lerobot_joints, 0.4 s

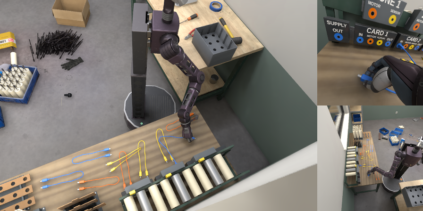R joints 45 -1 118 97 2 -51 -30, 271 -520 765, 43 -4 -90, -10 -100 0, 10, tips 13 27 104, 20 50 105, 5 50 105, -9 34 53, -18 33 48. Torso joints 725. Base. Camera -72 -1089 2232, 7 48 -87, 100 0 8
{"j1.pos": 45.0, "j2.pos": -1.1, "j3.pos": 117.8, "j4.pos": 97.0, "j5.pos": 2.2, "j6.pos": -51.2, "j7.pos": -30.3, "grip.pos": 13, "thumb_x.pos": 12.8, "thumb_y.pos": 26.9, "thumb_z.pos": 103.7, "index_x.pos": 20.0, "index_y.pos": 49.6, "index_z.pos": 105.1, "middle_x.pos": 4.8, "middle_y.pos": 50.2, "middle_z.pos": 104.6, "ring_x.pos": -8.6, "ring_y.pos": 34.1, "ring_z.pos": 52.6, "little_x.pos": -17.8, "little_y.pos": 33.3, "little_z.pos": 47.9, "t1.pos": 725.3, "forward.pos": 0.0, "left.pos": 0.0, "turn_left.pos": 0.0}

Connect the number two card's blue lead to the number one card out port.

{"j1.pos": 49.1, "j2.pos": -1.8, "j3.pos": 117.2, "j4.pos": 103.5, "j5.pos": -2.1, "j6.pos": -53.7, "j7.pos": -27.8, "grip.pos": 0, "thumb_x.pos": 13.7, "thumb_y.pos": 39.2, "thumb_z.pos": 99.8, "index_x.pos": 18.9, "index_y.pos": 43.0, "index_z.pos": 103.2, "middle_x.pos": 4.5, "middle_y.pos": 44.7, "middle_z.pos": 101.9, "ring_x.pos": -8.5, "ring_y.pos": 34.0, "ring_z.pos": 49.6, "little_x.pos": -17.4, "little_y.pos": 33.3, "little_z.pos": 44.7, "t1.pos": 725.4, "forward.pos": 0.1, "left.pos": -0.1, "turn_left.pos": 0.0}
